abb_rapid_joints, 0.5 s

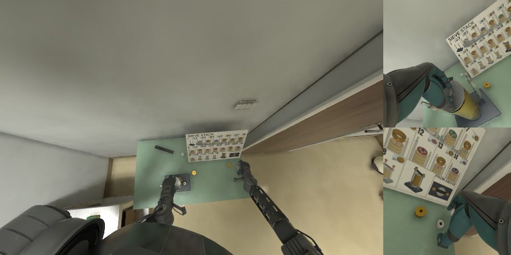R joints 1 34 -50 60 -45 -17 102, 373 -323 823, 5 0 -100, 100 -3 5, 46, tips 16 6 121, 15 90 125, 6 43 74, -10 41 66. L joints -48 18 -40 121 -58 -62 81, 148 107 1033, 1 -1 -100, -94 -33 -1, 20, tips 16 -30 124, 24 -64 125, 7 -66 125, -11 -43 55. Torso joints 709. Base. Head 14 69. Camera 214 14 1847, 35 9 -93, 25 -97 0
T_ROB_R: MoveAbsJ [1.2,33.6,-49.9,60.0,-44.6,-17.0,101.6], vmax, fine, tool0;
T_ROB_R: g_MoveTo 45.5;
T_ROB_R: Set_thumb [15.5,6.1,121.3];
T_ROB_R: Set_index [15.3,89.7,125.5];
T_ROB_R: Set_middle [5.7,43.5,74.2];
T_ROB_R: Set_ring [-10.0,40.6,65.6];
T_ROB_L: MoveAbsJ [-48.0,18.5,-40.5,120.6,-58.0,-61.7,80.5], vmax, fine, tool0;
T_ROB_L: g_MoveTo 20.1;
T_ROB_L: Set_thumb [15.5,-30.1,123.9];
T_ROB_L: Set_index [24.0,-64.3,125.3];
T_ROB_L: Set_middle [6.6,-66.0,124.6];
T_ROB_L: Set_ring [-10.7,-42.8,55.4];
Set_torso [708.9];
Set_base [0.0,0.0,0.0];
Set_head [14.2,68.8];

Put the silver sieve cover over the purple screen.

T_ROB_R: MoveAbsJ [1.2,33.5,-49.7,59.8,-44.9,-16.9,101.7], vmax, fine, tool0;
T_ROB_R: g_MoveTo 26.4;
T_ROB_R: Set_thumb [16.7,21.1,106.5];
T_ROB_R: Set_index [16.0,76.9,109.8];
T_ROB_R: Set_middle [5.7,43.5,74.1];
T_ROB_R: Set_ring [-9.9,40.2,65.0];
T_ROB_L: MoveAbsJ [-47.6,18.5,-40.1,119.2,-57.8,-60.5,81.7], vmax, fine, tool0;
T_ROB_L: g_MoveTo 5.3;
T_ROB_L: Set_thumb [17.2,-46.1,118.7];
T_ROB_L: Set_index [22.5,-55.4,122.8];
T_ROB_L: Set_middle [6.3,-57.8,121.7];
T_ROB_L: Set_ring [-10.8,-42.8,55.4];
Set_base [0.0,0.2,0.0];
